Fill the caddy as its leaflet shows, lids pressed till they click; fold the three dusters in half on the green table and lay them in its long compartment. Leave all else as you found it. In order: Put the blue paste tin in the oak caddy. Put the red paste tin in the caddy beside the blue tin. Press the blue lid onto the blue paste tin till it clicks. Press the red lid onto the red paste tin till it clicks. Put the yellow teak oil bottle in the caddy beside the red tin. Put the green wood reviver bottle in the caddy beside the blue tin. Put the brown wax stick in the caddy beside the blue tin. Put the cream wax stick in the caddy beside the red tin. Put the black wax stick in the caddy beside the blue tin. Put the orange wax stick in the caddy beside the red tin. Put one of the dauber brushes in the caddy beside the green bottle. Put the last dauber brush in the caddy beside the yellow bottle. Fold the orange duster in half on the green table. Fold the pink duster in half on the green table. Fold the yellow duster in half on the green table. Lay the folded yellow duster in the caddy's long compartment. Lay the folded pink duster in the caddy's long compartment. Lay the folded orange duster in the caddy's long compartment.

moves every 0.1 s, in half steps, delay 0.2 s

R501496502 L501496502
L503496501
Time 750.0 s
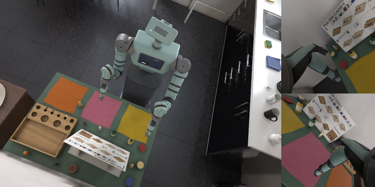C563 R485809387500600500472500404081t513490603i518589604m503590605e508824448 L566789319500600500528500596080t513510603i518411604m503410605e608798376

L505496502 B500500499
L510498503500498500500 B500500497
L511498502 B500500495
L513496502500498500500 B500500494
L517496501500496500500 B500499493
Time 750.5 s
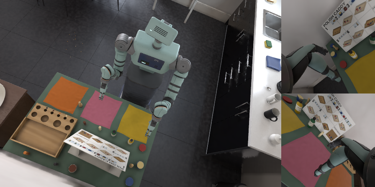C563 R485809388500600500471500404081t513490603i518589604m503590605e508824448 L566789319500600500528500596080t513510603i518411604m503410605e608799376

L519498500500496500500 B500499491
L522498501500496500500 B500500489
L525496500500496500500 B499500488
L528496501500494500500 B499499487
L530496502500494500500 B500499486
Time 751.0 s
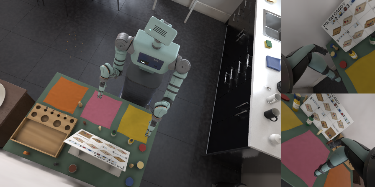C563 R482809391500600500468500405081t513490603i518589604m503590605e507824450 L566789319500600501528499596080t513510603i518411604m503410605e606800375

L530496500499494498500 B500499485
L533498497499494498500 B500499484
L538498500500492500500 B500499483
L540498501500492500500 B499499482
L540496501500492500500e515506501 B499499481
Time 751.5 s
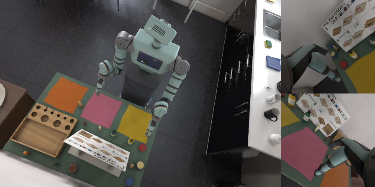C563 R478809396500600500463500407081t513490603i518589604m503590605e507824454 L566789319500600500528500596080t513510603i518411604m503410605e603802375

L542496500500492500500e515506501 B499499479
L544496500499492498500 B500499479
L546496499499490498500 B500499479
L546498497500490500500 B499499478
L546498499500492500500 B499499477
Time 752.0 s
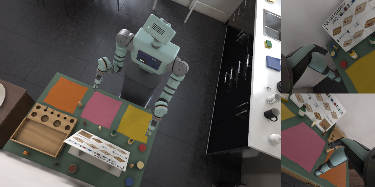C563 R473809405500600500456500410081t513490603i518589604m503590605e506824460 L567788319500600500528500596080t513510603i518411604m503410605e599804375

L549496500499492498500 B500499476
L551496500499490498500e478504516 B500499476
L551496500500490500500e467502520 B499498476
L549496500500490500500e475500515 B499498476
L549496500499490498500e484498510 B500499476
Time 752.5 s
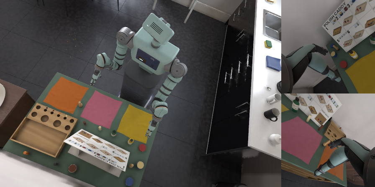C563 R468809413500600500448500414081t513490603i518589604m503590605e506824466 L567788319500600500528500596080t513510603i518411604m503410605e589806376

L551498500499490498500e487498506 B500499476
L550498498499488498500e489496506 B499499476
L550496498499488498500 B499499477
L549496500499490498500 B499499477
L549498500502492499500 B499499477
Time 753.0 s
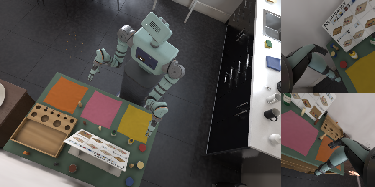C563 R463809425500600500440500420081t513490603i518589604m503590605e506824472 L567789319499600500527500596080t513510603i518411604m503410605e576806379

L549496500500492500500 B500499477
L546496499499490498500 B500499478
L544498498499490498500 B499499479
L544498500500492500500 B499498479
L545496502500492500500 B500498480
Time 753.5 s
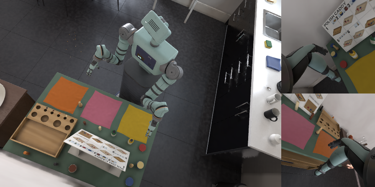C563 R460809435500600500433500426081t513490603i518589604m503590605e507824479 L567789319500600500527500596080t513510603i518411604m503410605e567804379

L539494502499492498500 B500499481
L535496498499492498500 B500500482
L535498498500492500500 B500499483
L535498498502494499500 B499499484
L532496500499494498500 B499499485
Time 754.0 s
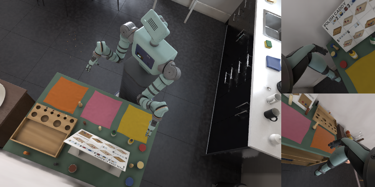C563 R458809444500600500428500431081t513490603i518589604m503590605e508824484 L567788319500600500527500596080t513510603i518411604m503410605e560803379

L528496501499494498500 B500499487
L526496502500494500500 B500500488
L523498499500496500500 B500500489
L523498499500496500500 B500499491
L517496501 B500499492
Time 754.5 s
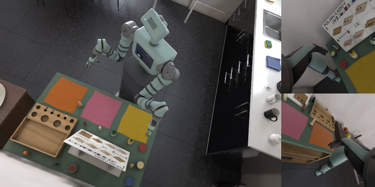C563 R457809450500600500424500435081t513490603i518589604m503590605e509824488 L567788319500600500527500596080t513510603i518411604m503410605e554801378

L514496504500498500500 B499500493
L511496502 B499500495
L511498501500498500500 B500500496
L506498500
hold
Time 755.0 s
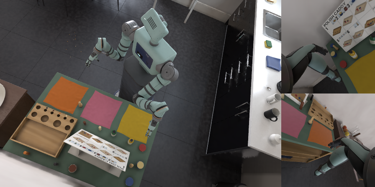C563 R457809453500600500422500437081t513490603i518589604m503590605e510824490 L567788319499600500528500596080t513510603i518411604m503410605e551800378

hold
hold
L503496503
hold
hold
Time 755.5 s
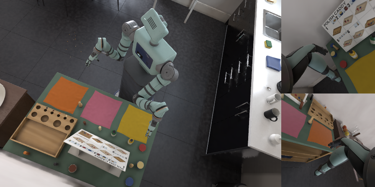C563 R457809453500600500422500437081t513490603i518589604m503590605e510824490 L567789319500600500527500596080t513510603i518411604m503410605e551800378

hold
L502504493t500495501i500505501m500505500
L500512481
L500526464m500505500
L502538449t500495501i500502501m500501500
L501542442t500499500i500501500m500501500
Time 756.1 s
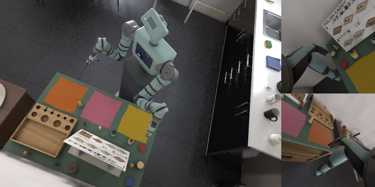C563 R457809453500600500422500437081t513490603i518589604m503590605e510824490 L567790317500600500527500596079t513507604i518415605m503414605e554802377

L501544441i500501500
L499544441
L499544441
L499542441
L500542443
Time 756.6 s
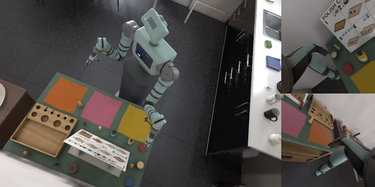C563 R457809453500600500422500437081t513490603i518589604m503590605e510824490 L567802301500600501527499596075t513504604i518417606m503416605e574811371

L500544443
L499542441
L499542441
L499542441496500501500
L499542441
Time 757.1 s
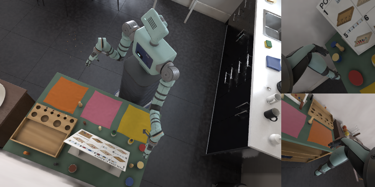C563 R457809453500600500422500437081t513490603i518589604m503590605e510824490 L566815284500600502527498596075t513505604i518417606m503416605e586810365

L498540444
L497536448
L498530456
L499518471
L501508483
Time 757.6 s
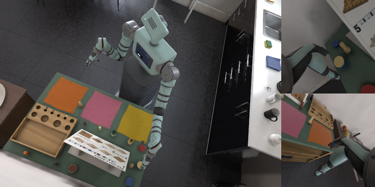C563 R457809453500600500422500437081t513490603i518589604m503590605e510824490 L566828267500600501527499596075t513505604i518417606m504416605e591804357

L500502494
hold
hold
hold
hold
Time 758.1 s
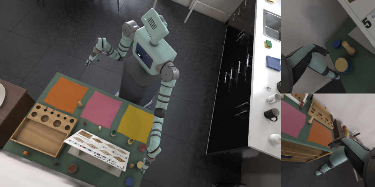C563 R457809453500600500422500437081t513490603i518589604m503590605e510824490 L565831262500600500527500596075t513505604i518417606m503416605e592801354

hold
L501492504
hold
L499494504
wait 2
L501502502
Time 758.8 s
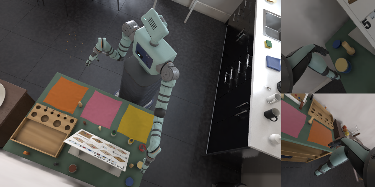C563 R457809453500600500422500437081t513490603i518589604m503590605e510824490 L565831263500600500527500596075t513505604i518417606m504416605e592801354

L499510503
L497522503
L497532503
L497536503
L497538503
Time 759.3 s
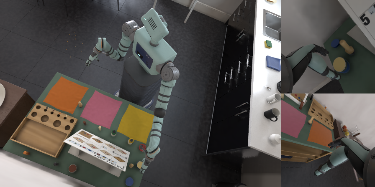C563 R457809453500600500422500437081t513490603i518589604m503590605e510824490 L565835263500600500527500596075t513505604i518417606m504416605e592802354

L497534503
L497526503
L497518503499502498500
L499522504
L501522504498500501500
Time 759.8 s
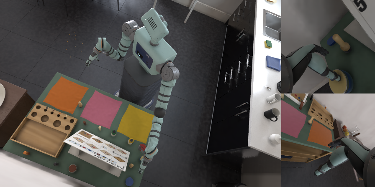C563 R457809453500600500422500437081t513490603i518589604m503590605e510824490 L564843262500600500527500596078t512507604i518417606m503416605e592802355

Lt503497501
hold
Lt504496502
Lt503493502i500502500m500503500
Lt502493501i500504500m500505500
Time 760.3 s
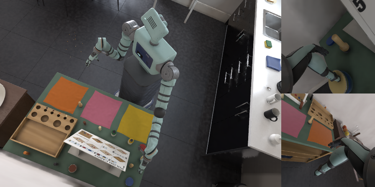C563 R457809454500600500422500437081t513490603i518589604m503590605e510824490 L563844262501600502528498596078t510508604i518417606m504416605e591800353

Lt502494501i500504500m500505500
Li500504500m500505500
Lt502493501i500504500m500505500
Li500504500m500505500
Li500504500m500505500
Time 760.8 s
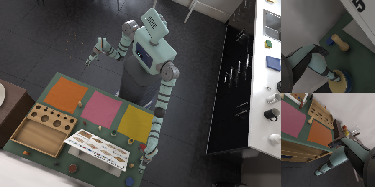C563 R457809454500600500422500437081t513490603i518589604m503590605e510824490 L563843263501600502528498596072t510507604i518422606m504422605e591800353

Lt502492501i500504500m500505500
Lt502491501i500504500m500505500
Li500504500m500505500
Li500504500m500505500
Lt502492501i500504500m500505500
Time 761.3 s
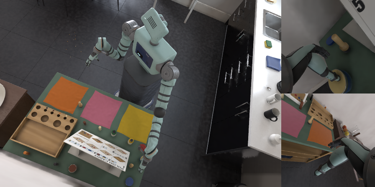C563 R457809454500600500422500437081t513490603i518589604m503590605e510824490 L564843263501600502528498596064t511506604i518428606m504430605e591800353

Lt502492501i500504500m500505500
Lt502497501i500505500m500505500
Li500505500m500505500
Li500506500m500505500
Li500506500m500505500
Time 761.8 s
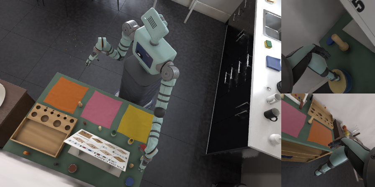C563 R457809454500600500422500437081t513490603i518589604m503590605e510824490 L564843263501600502528498596057t511506604i517435606m504438605e591801353

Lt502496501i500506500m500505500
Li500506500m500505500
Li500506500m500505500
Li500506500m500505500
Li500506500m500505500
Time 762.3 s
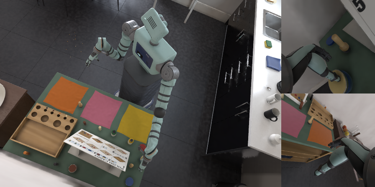C563 R457809454500600500422500437081t513490603i518589604m503590605e510824490 L563844263501600502528498596050t510507603i517444606m504445605e591800353

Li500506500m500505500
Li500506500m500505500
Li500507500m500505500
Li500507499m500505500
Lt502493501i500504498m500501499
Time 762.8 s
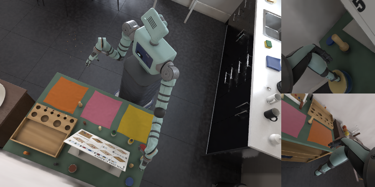C563 R457809454500600500422500437081t513490603i518589604m503590605e510824490 L563844263501600502528498596042t510507603i517453606m504453605e591800353

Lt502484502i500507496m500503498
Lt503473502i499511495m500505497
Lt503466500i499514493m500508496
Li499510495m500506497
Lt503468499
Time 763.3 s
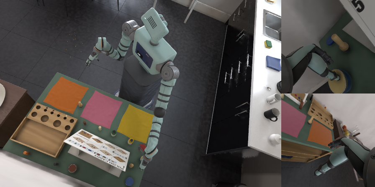C563 R457809454500600500422500437081t513490603i518589604m503590605e510824490 L564843263501600502528498596032t510505604i517463602m504458604e591801353

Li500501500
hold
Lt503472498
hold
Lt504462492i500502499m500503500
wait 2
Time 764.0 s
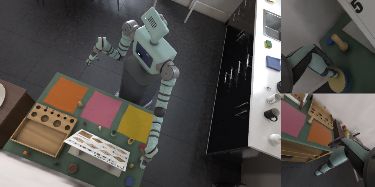C563 R457809455500600500422500437081t513490603i518589604m503590605e510824490 L564843264501600502528498596016t510497605i516472598m504464601e591801354

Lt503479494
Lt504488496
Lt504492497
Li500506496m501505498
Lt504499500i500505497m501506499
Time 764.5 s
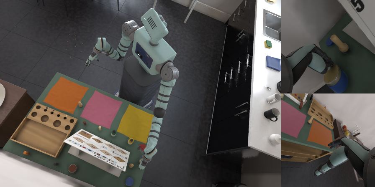C563 R457809453500600500422500437081t513490603i518589604m503590605e510824490 L562844262500600500528500596000t510468600i516469600m503463603e591801354

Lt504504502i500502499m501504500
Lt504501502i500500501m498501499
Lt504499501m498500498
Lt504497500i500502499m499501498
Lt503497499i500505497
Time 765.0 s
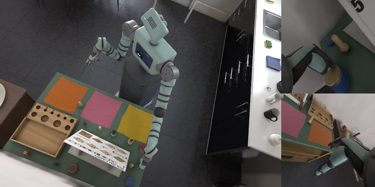C563 R457809454500600500422500437081t513490603i518589604m503590605e510824490 L563844263500600499528501596000t510471601i516468601m505464604e592802354

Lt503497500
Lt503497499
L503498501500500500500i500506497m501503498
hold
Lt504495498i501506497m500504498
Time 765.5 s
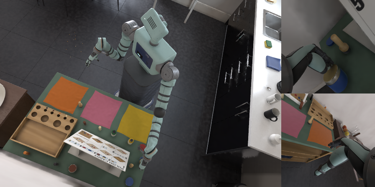C563 R457809454500600500422500437081t513490603i518589604m503590605e510824490 L563844262500600499528501596000t510467600i516466602m503462604e592802355

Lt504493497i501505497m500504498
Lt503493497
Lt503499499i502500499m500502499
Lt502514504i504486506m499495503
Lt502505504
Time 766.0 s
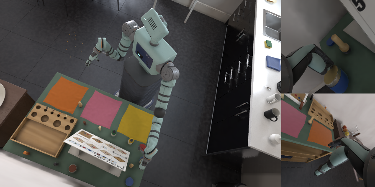C563 R457809453500600500422500437081t513490603i518589604m503590605e510824490 L563844262499600499528501596000t509470600i516469601m504463603e592802355

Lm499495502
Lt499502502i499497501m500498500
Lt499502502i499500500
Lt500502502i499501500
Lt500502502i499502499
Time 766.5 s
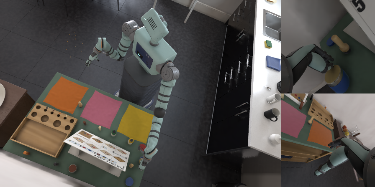C563 R457809453500600500422500437081t513490603i518589604m503590605e510824490 L563844262499600499528501596001t512470602i520455606m503458606e592802354

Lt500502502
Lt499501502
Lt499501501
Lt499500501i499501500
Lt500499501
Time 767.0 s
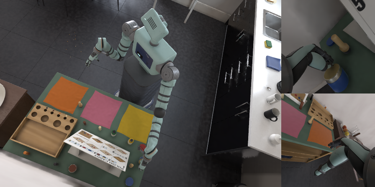C563 R457809453500600500422500437081t513490603i518589604m503590605e510824490 L563844262499600499528501596000t513466603i519457605m503458605e592802355

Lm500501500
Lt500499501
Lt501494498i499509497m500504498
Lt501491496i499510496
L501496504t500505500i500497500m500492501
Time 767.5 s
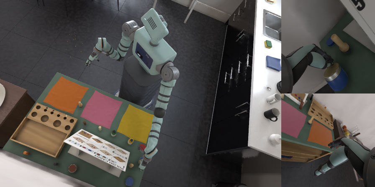C563 R457809453500600500422500437081t513490603i518589604m503590605e510824490 L563844262499600499528501596000t513464604i518456606m503458606e592802355

L501494504502500499500t500528503i501475502m499475503
L501494504t500541501i501463500m498460500
L502496506t500543500i499467499m500468499
L503502509t501542496i498480497m501480497
Lt503531493
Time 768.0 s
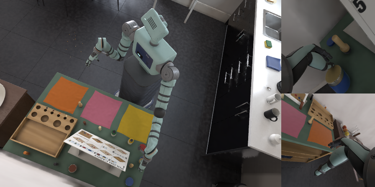C563 R457809453500600500422500437081t513490603i518589604m503590605e510824490 L563843262499600500528500596025t512474605i519436608m502436608e591801354

L501500502t502518493
L501494504t501509496i500499500
L502490506t500496501
L500490506t499488504
L500492506t499486505
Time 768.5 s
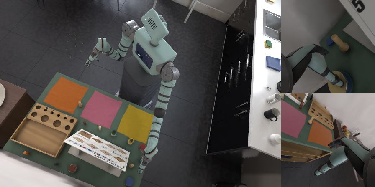C563 R457809453500600500422500437081t513490603i518589604m503590605e510824490 L563844263500600501528499596080t514519600i517416605m503416605e592802355

L501494504
L501492504
L499490504
L500490506t500499500
L502488506
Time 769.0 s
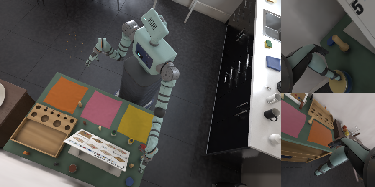C563 R457809453500600500422500437081t513490603i518589604m503590605e510824490 L564842264500600500528500596077t513506604i517416605m503416605e592803355

L502484506
L503482508
L503482509
L506482513
L508484516
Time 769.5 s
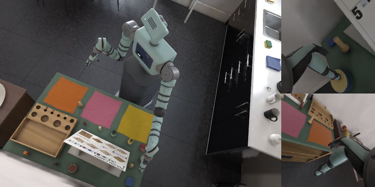C563 R457809453500600500422500437081t513490603i518589604m503590605e510824490 L564840264500600500528500596076t513505604i517416605m503416605e592804356

L509484520
L512486521
L513490521
L513492519
L508494518
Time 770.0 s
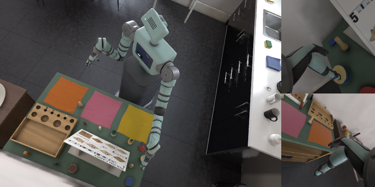C563 R457809453500600500422500437081t513490603i518589604m503590605e510824490 L566836268500600500528500596076t513505604i517416605m503416605e594807359

L505496515
L506494511
hold
hold
hold
